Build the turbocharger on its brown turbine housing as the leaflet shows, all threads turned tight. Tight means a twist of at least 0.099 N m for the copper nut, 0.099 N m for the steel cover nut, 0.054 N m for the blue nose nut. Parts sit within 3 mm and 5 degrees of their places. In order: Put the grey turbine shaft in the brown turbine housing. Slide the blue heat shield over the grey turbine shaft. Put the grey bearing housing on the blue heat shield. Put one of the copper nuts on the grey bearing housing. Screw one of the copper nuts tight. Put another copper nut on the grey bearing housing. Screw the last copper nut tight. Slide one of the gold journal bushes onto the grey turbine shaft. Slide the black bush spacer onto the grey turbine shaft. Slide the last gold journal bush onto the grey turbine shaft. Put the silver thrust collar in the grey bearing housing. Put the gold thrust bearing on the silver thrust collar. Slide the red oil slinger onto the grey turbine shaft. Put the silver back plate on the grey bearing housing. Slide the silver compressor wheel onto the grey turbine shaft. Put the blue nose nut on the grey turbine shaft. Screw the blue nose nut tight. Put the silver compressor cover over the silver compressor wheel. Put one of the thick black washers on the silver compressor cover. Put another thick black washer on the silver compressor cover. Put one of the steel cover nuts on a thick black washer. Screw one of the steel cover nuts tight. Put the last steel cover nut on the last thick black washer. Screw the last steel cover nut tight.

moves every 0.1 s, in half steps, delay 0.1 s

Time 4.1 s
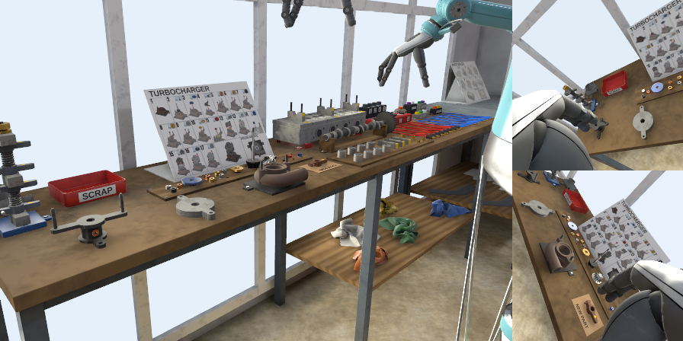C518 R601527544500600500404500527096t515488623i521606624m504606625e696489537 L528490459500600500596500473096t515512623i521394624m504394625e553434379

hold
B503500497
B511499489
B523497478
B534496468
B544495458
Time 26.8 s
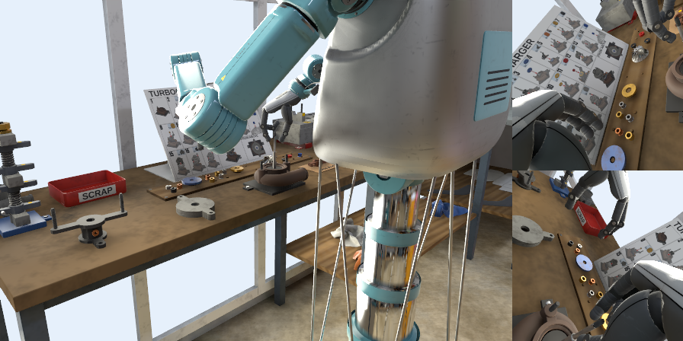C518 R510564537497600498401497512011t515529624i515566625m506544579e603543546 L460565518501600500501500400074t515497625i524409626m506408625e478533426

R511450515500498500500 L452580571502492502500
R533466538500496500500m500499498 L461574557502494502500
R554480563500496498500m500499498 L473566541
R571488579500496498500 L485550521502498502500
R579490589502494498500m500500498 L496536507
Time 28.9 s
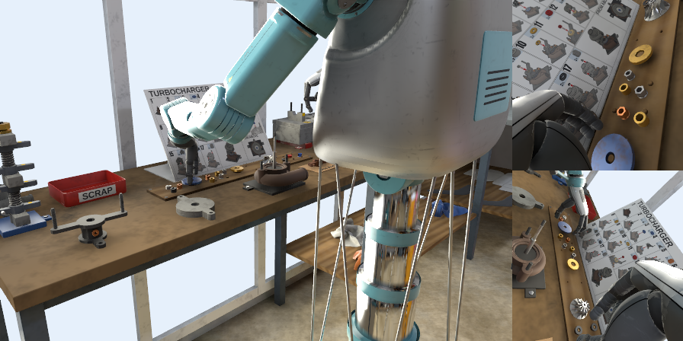C518 R545551577500600500400500503011t515529624i515565625m506544575e636525566 L450593533501600499506499400074t515497625i524409626m506408625e482534447

L500510500t500496500i500504500m500505500
Lm500505500
Lt500496500i500504500m500505500
Lt500496500i500504500m500505500
Li500504500m500505500
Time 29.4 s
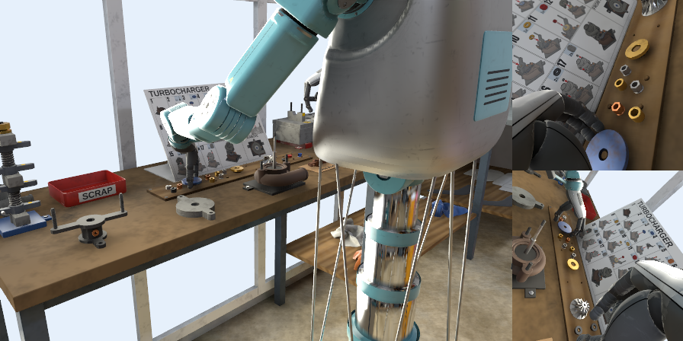C518 R545551577500600500400500503011t515529624i515565625m506544575e636525566 L450595533501600499506499400065t515493625i524413626m506414625e483534448

Lt500496500i500504500m500505500
Lt500496500i500504500m500505500
Lt500496500i500505500m500505500
Lt500496500i500505500m501500500
Lt500501500i500501500m500499500
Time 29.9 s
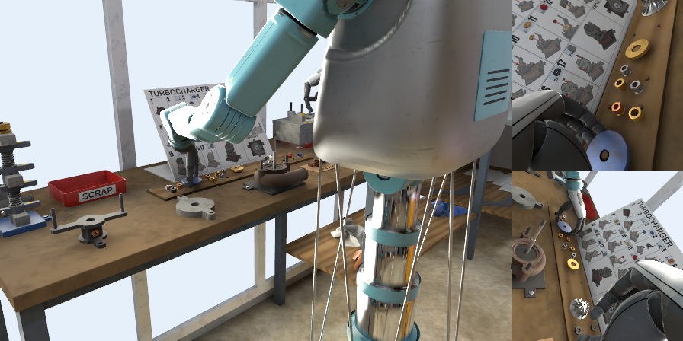C518 R545551577500600500400500503011t515529624i515565625m506544575e636525566 L450595533501600499506499400054t515488625i524419626m506420626e483534448

R500500500 Lt500496499i500501499m500503499
Lt500491499i500504499m500507498
Lt501487498i499507499m500508498
L500498500t501488499m500507499
R500500500 L500486500t501487499i499508500m500508499
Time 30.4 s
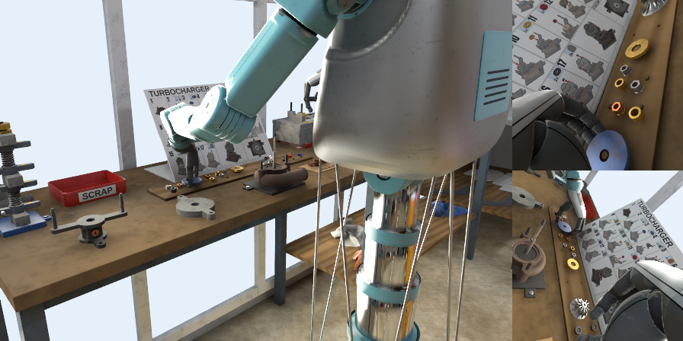C518 R545551577500600500400500503011t515529624i515565625m506544575e636525566 L450595533501600499506499400051t515486624i524420625m506421625e483534448

L502472500
L514458501500496500500
L528446502500492500500
L547430502500486500500
L565418504500482500500
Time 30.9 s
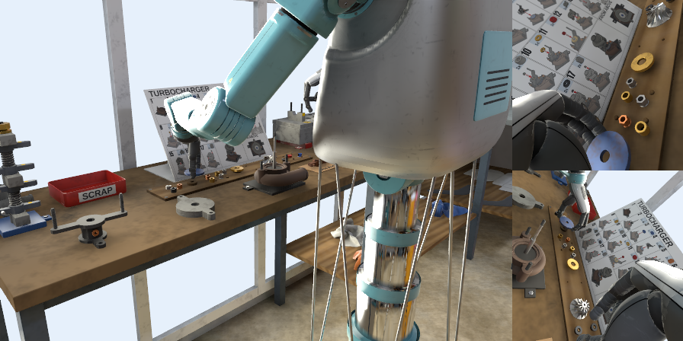C518 R545551577500600500400500503011t515529624i515565625m506544575e636525566 L453587533501600499508499400050t515487624i524421626m506422625e483535445

L583418506500480500500
L592420508500480500500
L598428509500480500500
L603438508500480500500
L609442507500480498500e534512532
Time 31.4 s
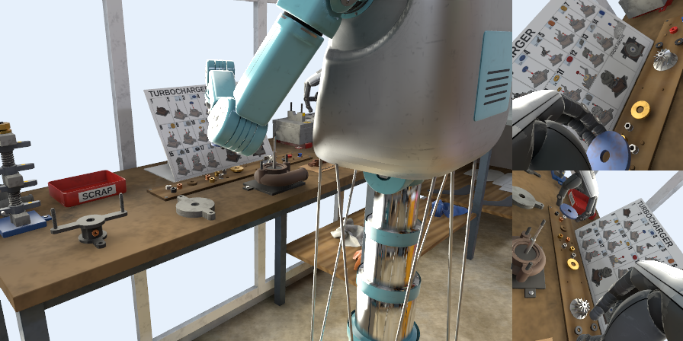C518 R545551577500600500400500503011t515529624i515565625m506544575e636525566 L475566535500600500526500403050t515487624i524421626m506422625e489540443

L609448507500480498500e507494534
L605464508500480500500e490484537
L599484507498482500500e494484540
L577500504498486498500e508494530
L551508503500490498500
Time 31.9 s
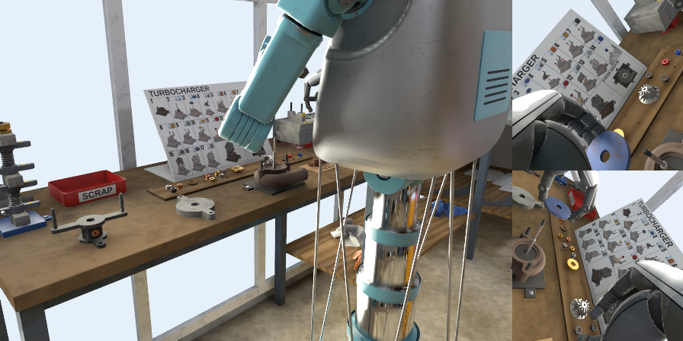C518 R545551577500600500400500503011t515529624i515565625m506544575e636525566 L503555537500600500543500410050t515487624i524421626m506422625e492539453

L526514502
L508518500
L500514500
hold
hold
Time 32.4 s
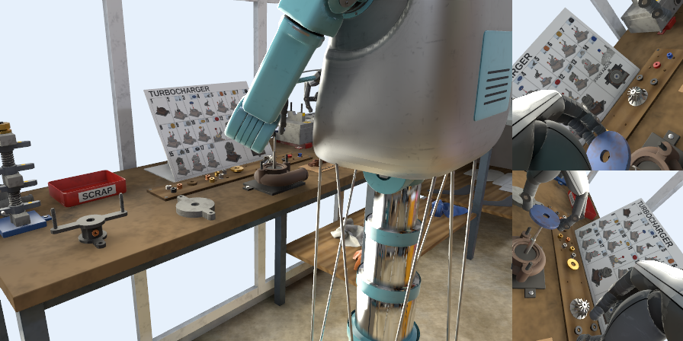C518 R545551577500600500400500503011t515529624i515565625m506544575e636525566 L510558537501600500548500412050t515487624i524421626m506422625e495540454

hold
L500506502501500496500
L500512502501500494500
L498522500
L498534500
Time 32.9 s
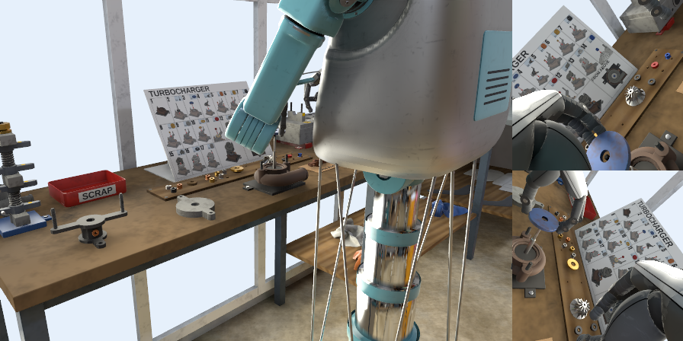C518 R545551577500600500400500503011t515529624i515565625m506544575e636525566 L510560537503600501547499412050t515487624i524421626m506422625e496540453

L500550500
L500560500
L500556500
L500546500
L500542500
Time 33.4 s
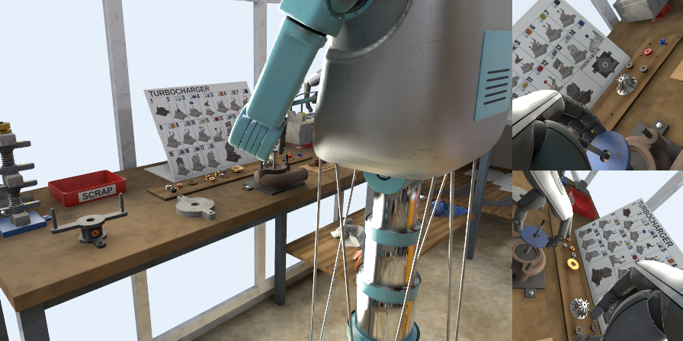C518 R545551577500600500400500503011t515529624i515565625m506544575e636525566 L510573537503600501547499412050t515487624i524421626m506422625e498543448

L500542500
L500536498
L500524498
L500512500
hold
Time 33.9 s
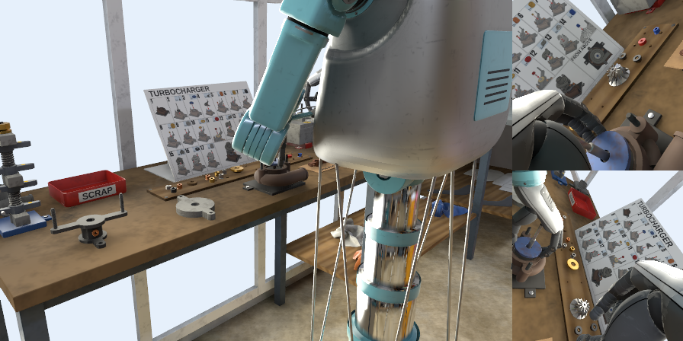C518 R545551577500600500400500503011t515529624i515565625m506544575e636525566 L510582537503600501547499412050t515487624i524421626m506422625e499544445

hold
hold
Lt500493500i500503500m500503500
Lt499500500i500501500m500501500
Lt500501500i500499500m500499500
Lt500501500i500498500m500498500
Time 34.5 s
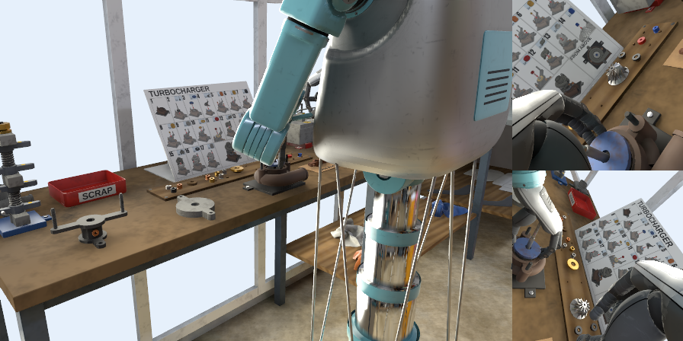C518 R545551577500600500400500503011t515529624i515565625m506544575e636525566 L510582537503600501547499412052t515488625i524421626m506421626e499544445

Lt500501500i500497500m500497500
Lt500502500i500497500m500497500
Lt500505500i500494500m500493500
hold
hold
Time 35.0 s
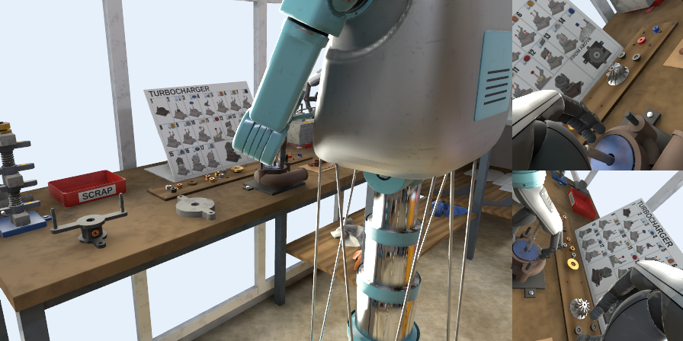C518 R545551577500600500400500503011t515529624i515565625m506544575e636525566 L510582537503600501547499412062t515492625i524415626m506415626e499544445

hold
L500492500
L500480500e489494506
L500464500
L500452500
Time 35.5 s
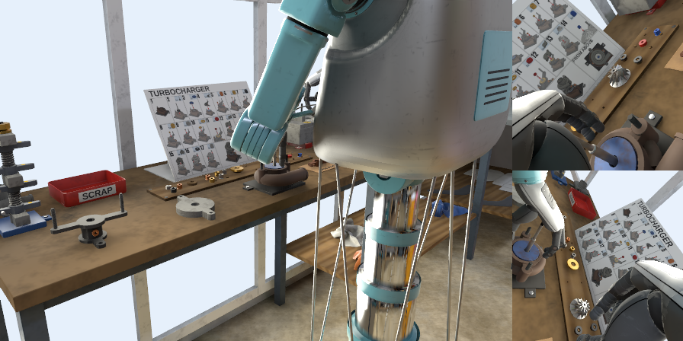C518 R545551577500600500400500503011t515529624i515565625m506544575e636525566 L510580537503600501547499412066t515494625i524413626m506413625e499544446

L500444500
L500442500
L500442500
L500442502
L495446497
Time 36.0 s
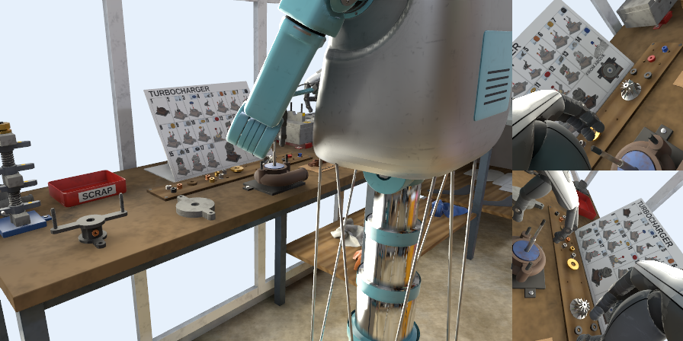C518 R545551577500600500400500503011t515529624i515565625m506544575e636525566 L510564537503600501547499412066t515494625i524413626m506413625e496542450

L486454487500498500500
L464470470500494500500i500499500m500499500
L438492448498490500500
L415508429498488502500e458494421
L407514421500486502500e455490404
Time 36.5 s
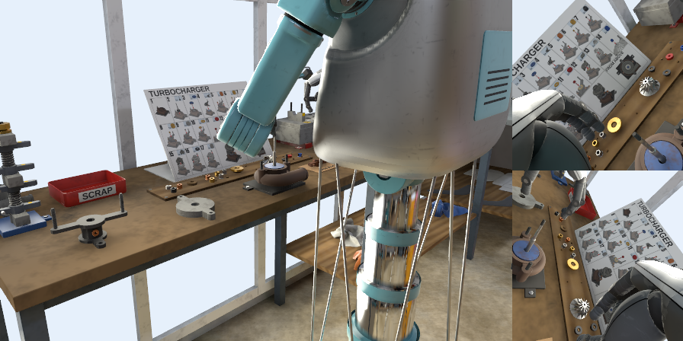C518 R545551577500600500400500503011t515529624i515565625m506544575e636525566 L500557529503600501552499415067t515494625i524412626m506412625e492540447

L403514420500484500500e460484399
L403514418500484500500
L403512418500484502500
L403512418498484502500
L401512417498484502500
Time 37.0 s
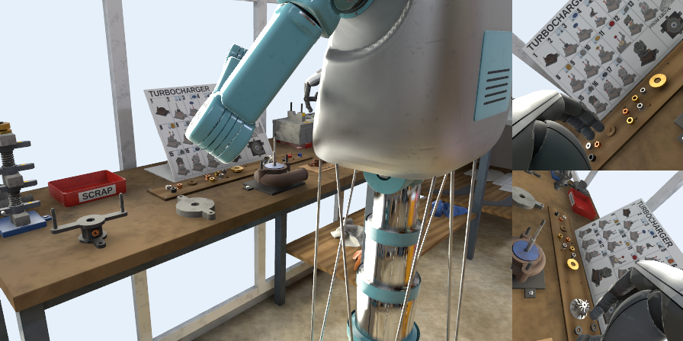C518 R545551577500600500400500503011t515529624i515565625m506544575e636525566 L474560507502600501564499423067t515494625i524412626m506412625e482535420

L401514417500484502500
L403514418500486502500
L403514418500486502500
L403514420500484502500
L403514420498484500500e489440445
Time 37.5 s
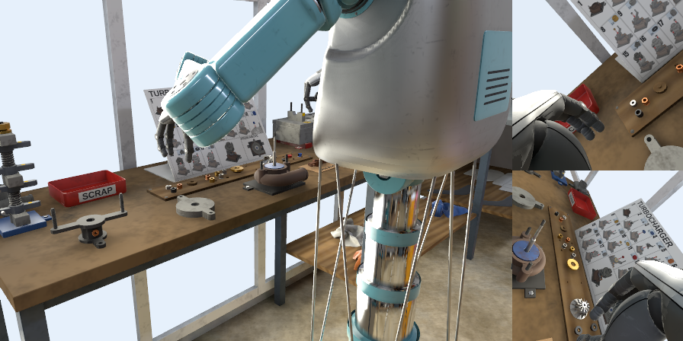C518 R545551577500600500400500503011t515529624i515565625m506544575e636525566 L448564484501600501574500432067t515494625i524412626m506412625e478522397

L403512418498484500500
L401512417500484502500
L403514418500484502500
L403512418500484502500
L412516426498486502500
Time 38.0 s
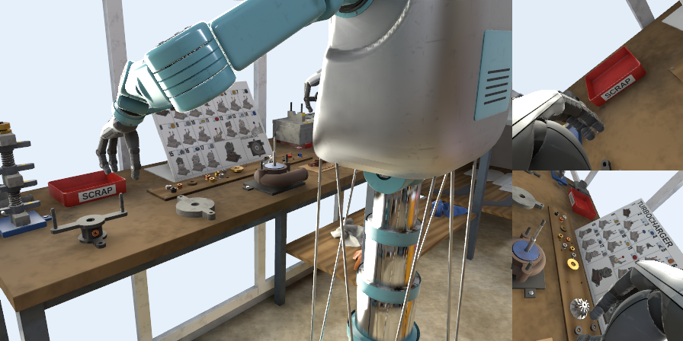C518 R545551577500600500400500503011t515529624i515565625m506544575e636525566 L421567462501600500583500444067t515494625i524412626m506412625e476508386

L429524440498490502500
L453532461500492502500
L479532483
L497526497
L502514500
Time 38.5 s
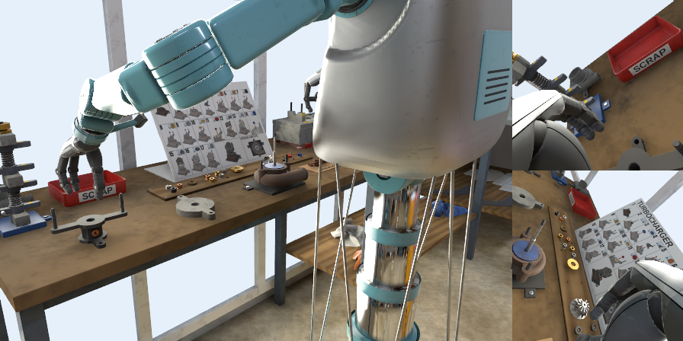C518 R545551577500600500400500503011t515529624i515565625m506544575e636525566 L408574451500600500587500450067t515494625i524412626m506412625e475507386

hold
hold
hold
L502510500
L502524500
L502538500
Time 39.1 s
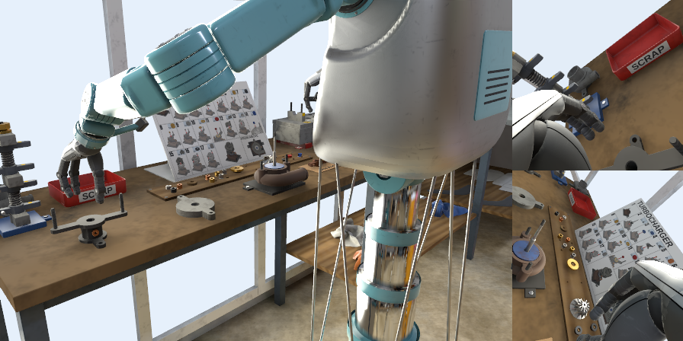C518 R545551577500600500400500503011t515529624i515565625m506544575e636525566 L408576451500600500587500450067t515494625i524412626m506412625e476509386

L504546501
L504548501
L502540500
L500532500
L500526500t500498500i500501500m500503500
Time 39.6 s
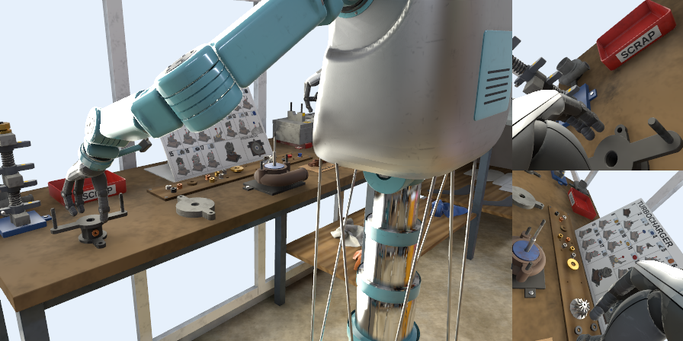C518 R545551577500600500400500503011t515529624i515565625m506544575e636525566 L409587451500600500587500450067t515494625i524412626m506412625e478516390

L500514500t500496500i500504500m500505500
Lm500505500
L500500500t500496500i500504500m500505500
L500500500t500496500i500504500m500505500
Lt500496500i500504500m500505500
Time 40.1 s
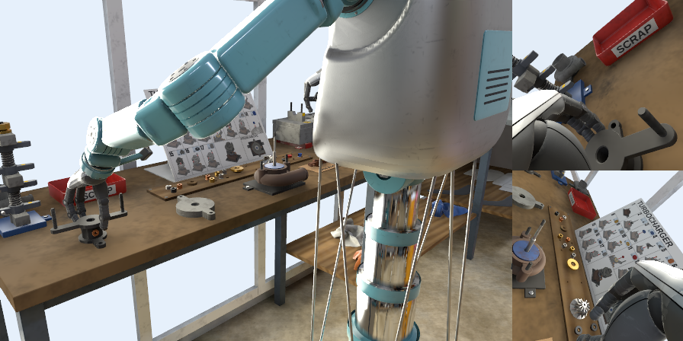C518 R545551577500600500400500503011t515529624i515565625m506544575e636525566 L409591451500600500587500450059t515490625i524416626m506417626e479518391

Lt500496500i500505500m500500499
Lt500496500i500505500m500499500
Lt501495499i499503499m500504499
Lt502480497i499510499m500512498
Lt503466492i498518497m500518496
Lt503463489i498520496m500519494
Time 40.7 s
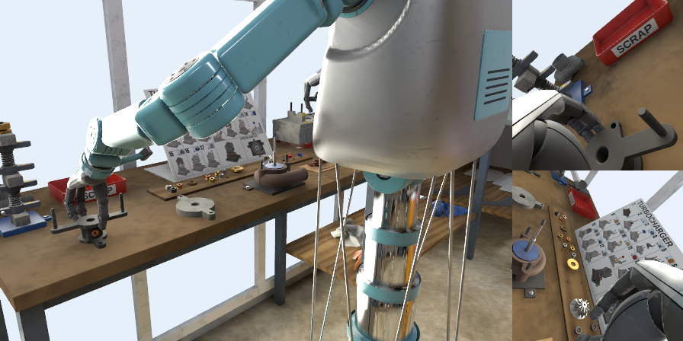C518 R545551577500600500400500503011t515529624i515565625m506544575e636525566 L409591451500600500587500450050t515485624i524420625m506420625e479518391

L500496500t503461488i498522495m499521494
L500484500
L503470503500502500500
L519454518500510500500i498521496m500520494
L541446537500518500500
L564442557502528500500
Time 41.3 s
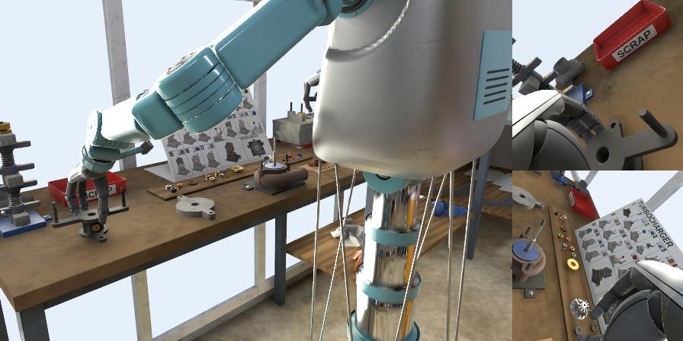C518 R545551577500600500400500503011t515529624i515565625m506544575e636525566 L411586452500600499585499448048t515485625i524421625m505421625e478515389

L581442571502536500500
L592444577500540500500
L593444579500540500500
L593444581500540500500
L595446582500540498500
